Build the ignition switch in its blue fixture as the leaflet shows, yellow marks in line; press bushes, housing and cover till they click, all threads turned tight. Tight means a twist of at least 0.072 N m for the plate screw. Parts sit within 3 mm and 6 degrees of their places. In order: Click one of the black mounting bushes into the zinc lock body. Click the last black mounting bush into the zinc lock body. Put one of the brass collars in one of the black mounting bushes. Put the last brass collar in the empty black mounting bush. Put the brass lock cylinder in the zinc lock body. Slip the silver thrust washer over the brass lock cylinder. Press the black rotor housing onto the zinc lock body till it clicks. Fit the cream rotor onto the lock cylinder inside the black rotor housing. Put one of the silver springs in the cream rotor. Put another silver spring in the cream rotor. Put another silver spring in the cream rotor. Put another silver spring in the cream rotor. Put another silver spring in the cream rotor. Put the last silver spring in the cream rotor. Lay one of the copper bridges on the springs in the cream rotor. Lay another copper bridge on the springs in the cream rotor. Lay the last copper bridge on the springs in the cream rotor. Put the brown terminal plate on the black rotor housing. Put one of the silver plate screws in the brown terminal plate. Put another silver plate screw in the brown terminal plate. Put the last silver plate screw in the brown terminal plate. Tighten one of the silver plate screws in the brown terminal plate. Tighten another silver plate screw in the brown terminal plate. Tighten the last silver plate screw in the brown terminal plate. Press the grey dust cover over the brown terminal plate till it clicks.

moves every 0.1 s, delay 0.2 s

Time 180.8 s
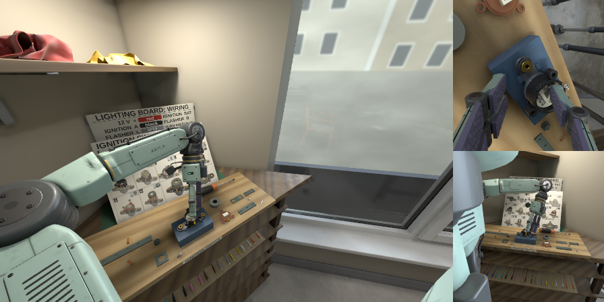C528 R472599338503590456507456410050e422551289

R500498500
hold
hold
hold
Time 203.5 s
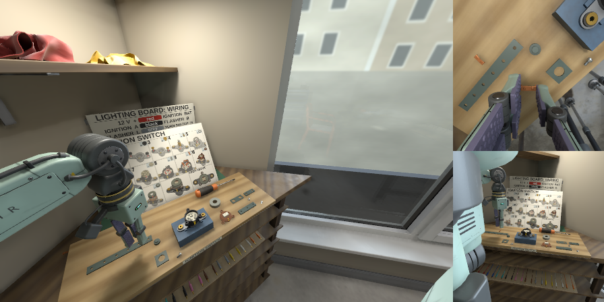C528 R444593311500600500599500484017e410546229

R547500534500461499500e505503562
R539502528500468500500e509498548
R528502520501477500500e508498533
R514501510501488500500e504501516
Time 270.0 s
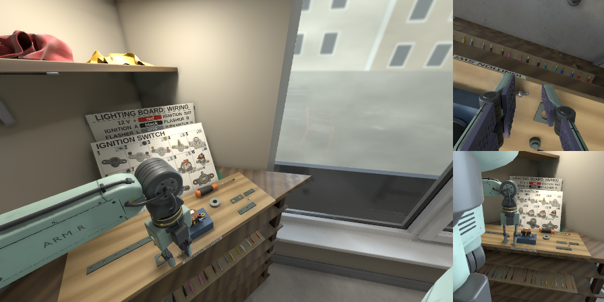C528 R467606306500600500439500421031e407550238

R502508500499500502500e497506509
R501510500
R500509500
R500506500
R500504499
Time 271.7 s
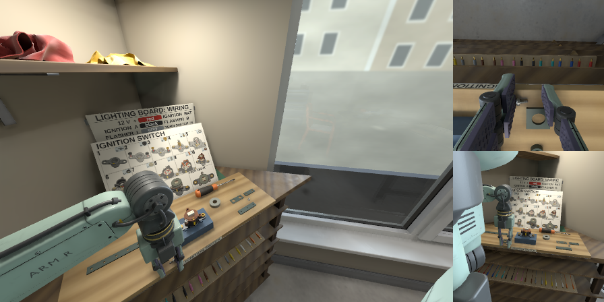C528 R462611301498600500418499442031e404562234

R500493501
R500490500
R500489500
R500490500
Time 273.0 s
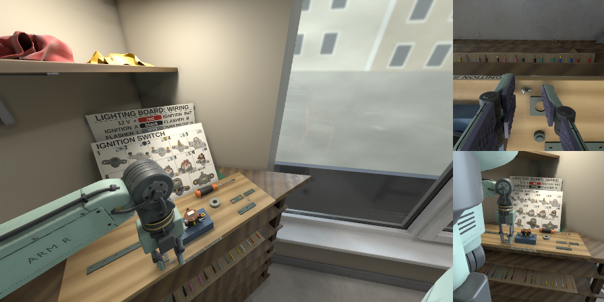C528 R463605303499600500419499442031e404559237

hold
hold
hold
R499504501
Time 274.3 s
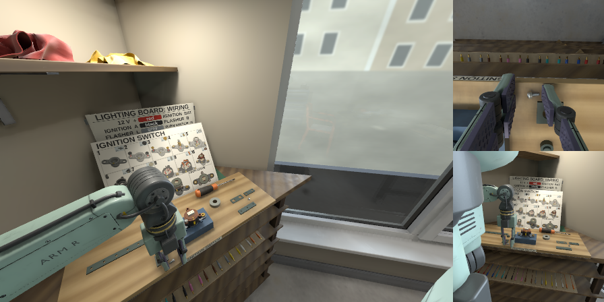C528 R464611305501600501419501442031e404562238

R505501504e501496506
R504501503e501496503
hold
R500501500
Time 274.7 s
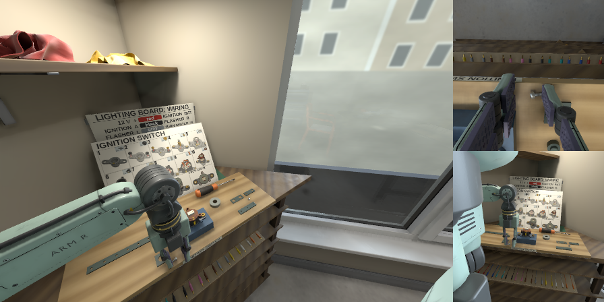C528 R466611307500600500419501442031e404560241

R499500500
R499497500
R499493500
R500490499
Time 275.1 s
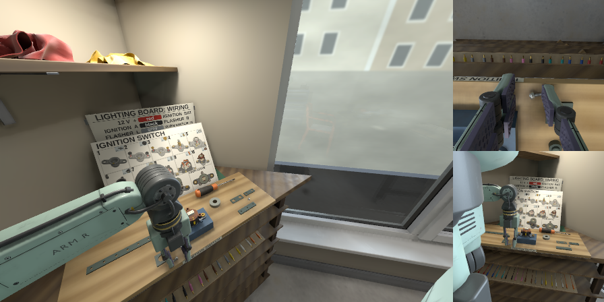C528 R466611307501600500419501442031e404560241

R500489499
R500490500
R500494500
R500497500
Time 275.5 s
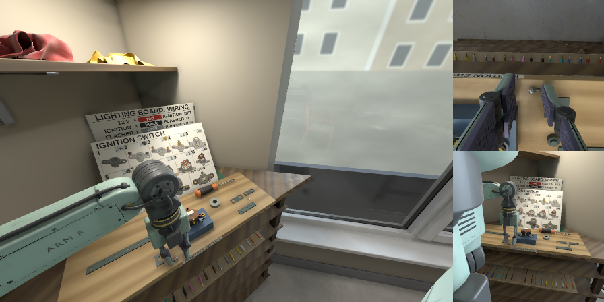C528 R466607306501600501419501442031e404559241

hold
hold
R500496500
R500492500
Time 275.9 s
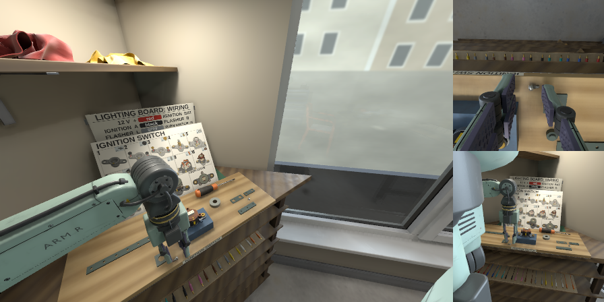C528 R466605306501600501419501442031e404558241

R499492501
R498496501500501500500e502496500
R498502501499502501500
R497506500499502501500
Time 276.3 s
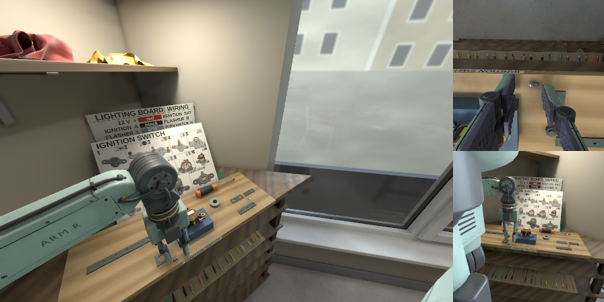C528 R466603307501600501419501442031e405558241

R498509500
R499510500
hold
R500503500
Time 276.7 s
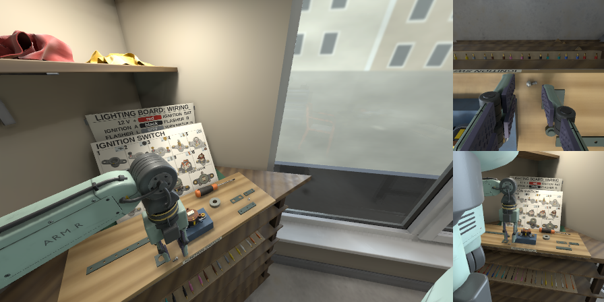C528 R465605307500600500417500444031e405558241

hold
hold
hold
R500503500
R500506500501500501500
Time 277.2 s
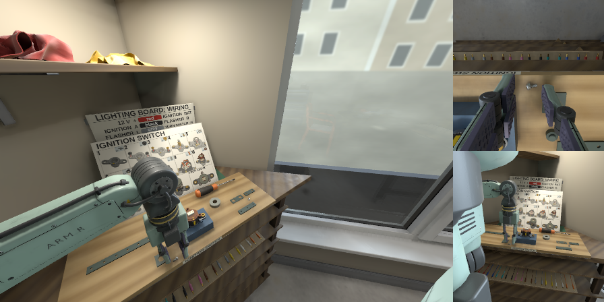C528 R465607307500600500417500444031e404559241

R500507500
R500506500
R500505500
hold
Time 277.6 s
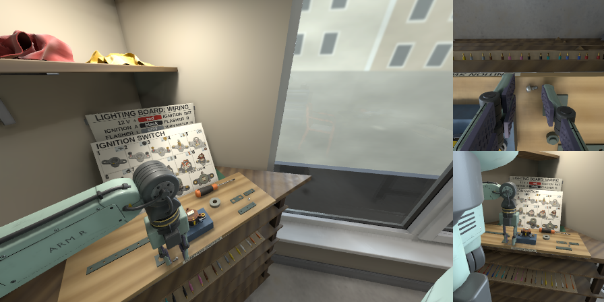C528 R465609307499600501417500444031e404560241

R502501501500502500500
R504500503500505500500e501498506
R505500503500506500500e501498507
R504500502500506500500e500501506
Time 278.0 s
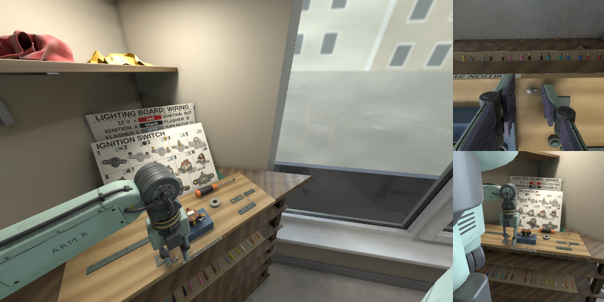C528 R465610307499600501416500445031e404560241

R502500500500504500500e499502502
R499500499e500501499
R498499499
R498497500
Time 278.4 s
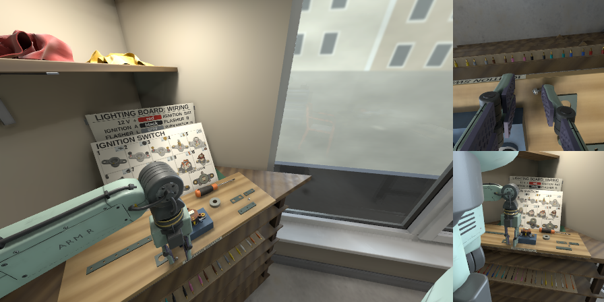C528 R467610308499600501413500451031e404560244

R500495500
R500493500
R500491500
R500491500
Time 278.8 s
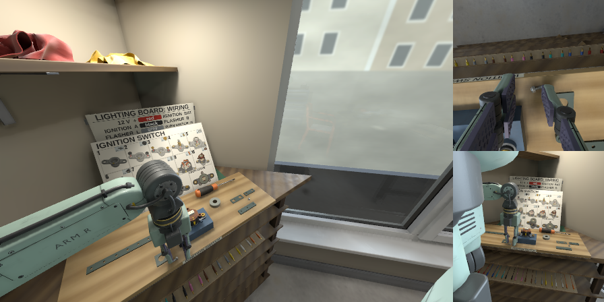C528 R466608307499600501413500451031e404560243

hold
R500498500
hold
hold
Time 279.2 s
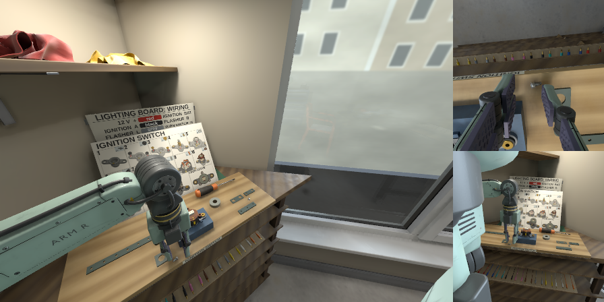C528 R466605307499600501413500451031e404559243

R500494500500499500488
R500488500500496500500
R500487500500485500500e505483494
R500492500500473500500e508477490
R500496500500462500500e510474488
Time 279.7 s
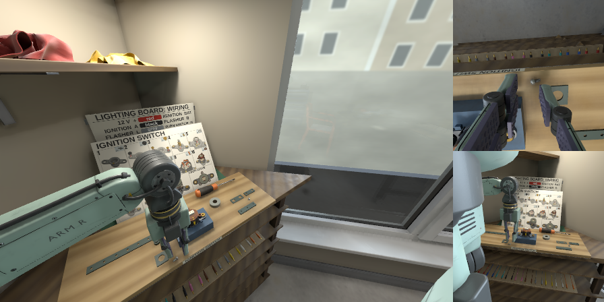C528 R466602307499600501415500447021e405558243

R500499501500456499500e505488494
R500500501500453499500e501497499
R500500501500453499500e500500501
R500500500500454500500e499502502
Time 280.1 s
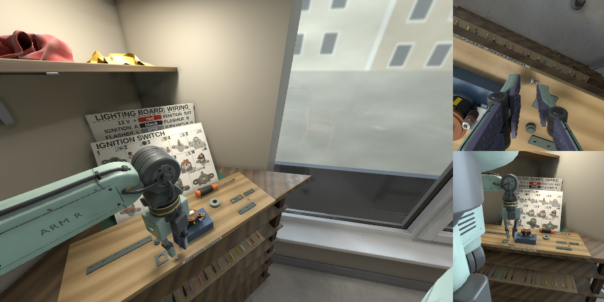C528 R466601308499600500455500411019e408549239

R500500500500453500500e500501500
R500501500500453500500e499502501
R500501500500456500500
R500503500500464500500e499502500
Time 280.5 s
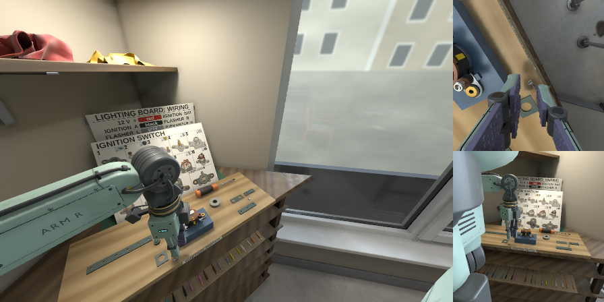C528 R466601308500600500528500404019e407550240

R500504500500474500500e498506502
R500503501500486499500
R500501501500495500500
R500500500
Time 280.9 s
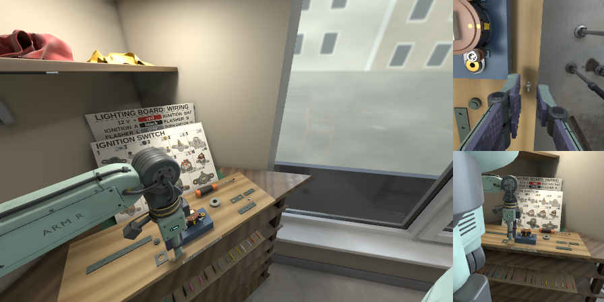C528 R466602308500600500562500421019e407550240

hold
R500501500500500500497
R501506500
R501513500
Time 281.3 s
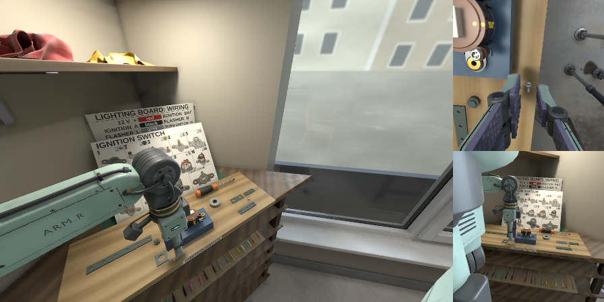C528 R466602308500600500563500422019e407550240

R500517501
R500517500
R500513500
R500509500
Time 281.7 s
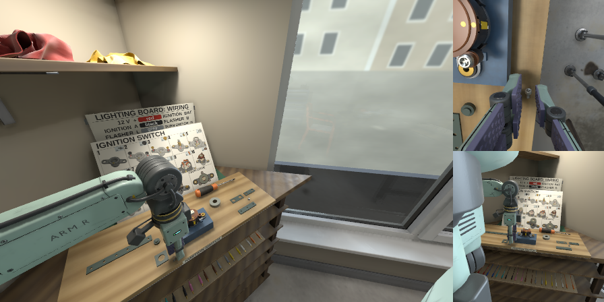C528 R466607308500600500563500422016e407552241

R500506500
R500503500
hold
hold
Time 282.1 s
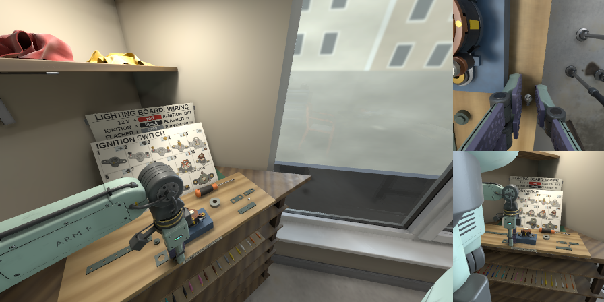C528 R466611308500600500563500422015e406554241

R500501500500500500493
hold
hold
hold
hold
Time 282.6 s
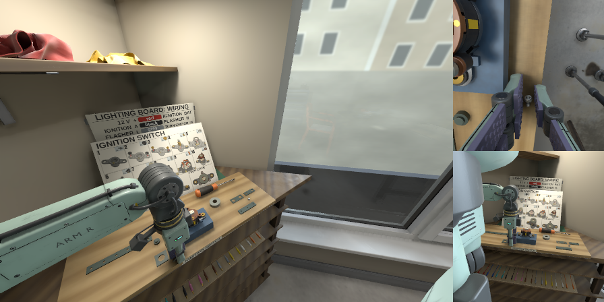C528 R466611308500600500563500422010e406554241

hold
R500489500
R500477500e504489497
R500466500e506484497
R501461501e506484499
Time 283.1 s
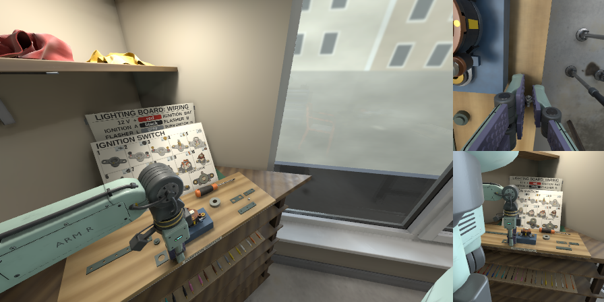C528 R466610308500600500563500422009e406554241

R503459508e507483508
R507464517500501500500e509482519
R514477533500502500500e506493544
R520490548500503500500e508499562
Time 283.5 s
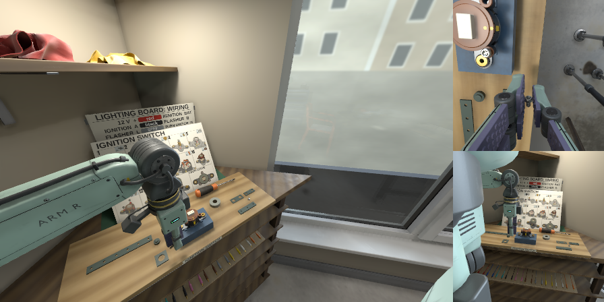C528 R467594309500600500563500422009e409547241

R524499559499503500500e515496567
R525500562500503500500e519502568
R525502558501503500500e519511563
R522507551501503500500
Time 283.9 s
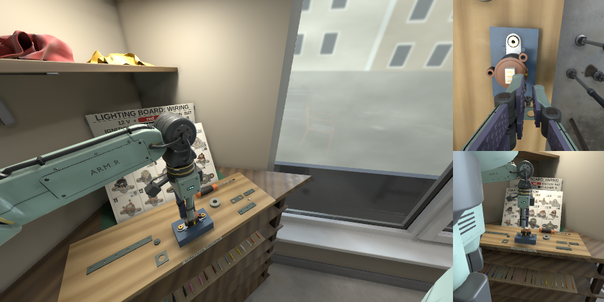C528 R475588330500600499560499420009e415545269

R515518536
R507527518
R502534507
R501536502e494515502
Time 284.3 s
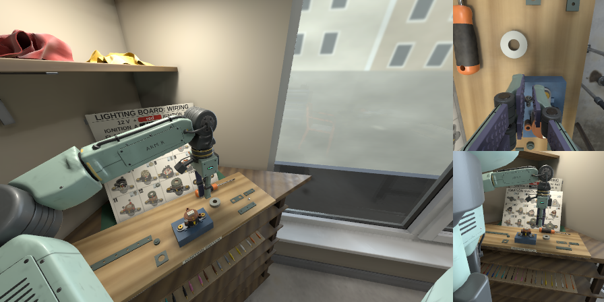C528 R482591347500600499557499418009e420548284

R501529501e495511500
R500521500e496508499
R499511499
R498504498
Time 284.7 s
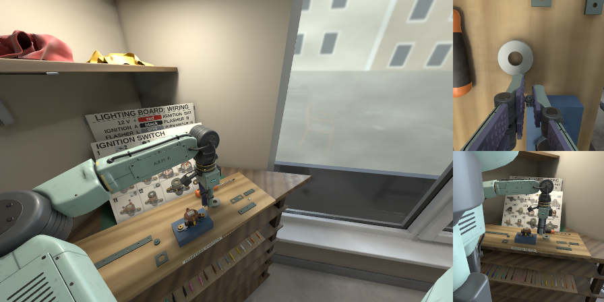C528 R483605349500600500558500418009e419554286

R498499498
R498496499
R498495499
R498494499
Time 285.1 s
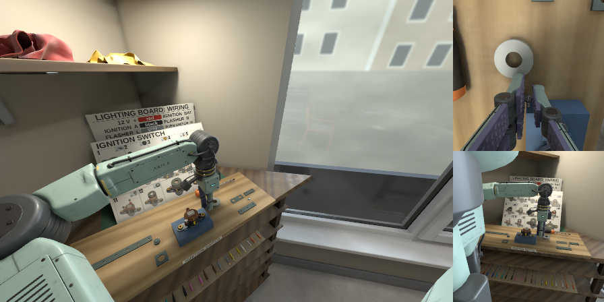C528 R483607348500600500558500418009e418555286

R498494499
R497494499500500500497
R497495498
R496495497
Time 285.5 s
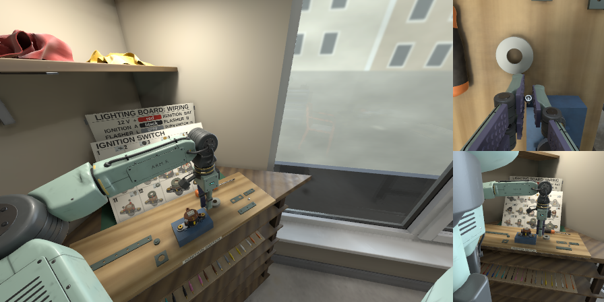C528 R482605348500600500557500418009e418554285

R496496497
R496497497
R497498498
R498499498
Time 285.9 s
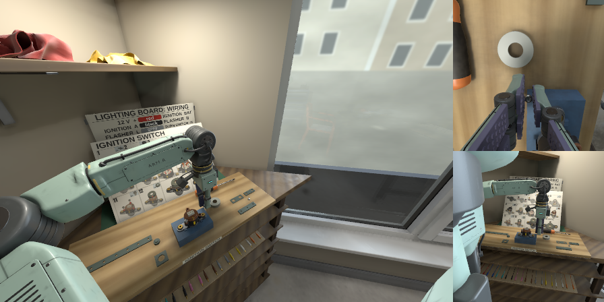C528 R481603347500600500558500418009e417554283

hold
hold
R501499501
R502496502
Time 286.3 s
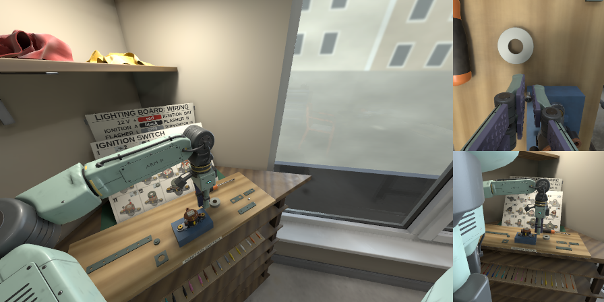C528 R480603346500600500557500418008e417554283

R503488502
R502479500500501500500e505488500
R500470498500503501500e505485498
R500466495500507500500e504486496
